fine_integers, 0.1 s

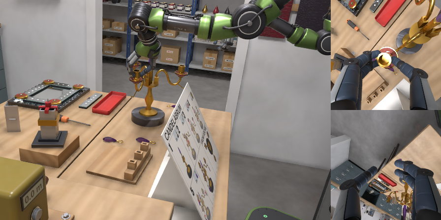R 565 -138 315, 41 2 -91, -80 49 -35, 38, tips 0 -28 146, 12 27 146, -12 27 146. L 685 375 253, 41 -8 -91, -56 -80 -19, 20, tips 0 19 145, 12 -20 146, -12 -17 146. Base. Camera 30 1324 602, 44 -81 -39, -86 -51 9
56464,-13809,31523,-13920,23816,-2746,3795,0,-2806,14552,1152,2723,14613,-1151,2675,14631,68470,37508,25347,-28505,9622,-6566,2022,0,1882,14458,1151,-1953,14620,-1152,-1747,14611,0,0,0

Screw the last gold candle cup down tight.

56509,-13802,31495,-13923,23829,-2724,3755,0,-2730,14552,1151,2732,14608,-1151,2684,14625,68341,37490,25303,-26373,16411,-6820,564,0,1139,14248,1151,-1239,14416,-1151,-1128,14429,3,-5,-1
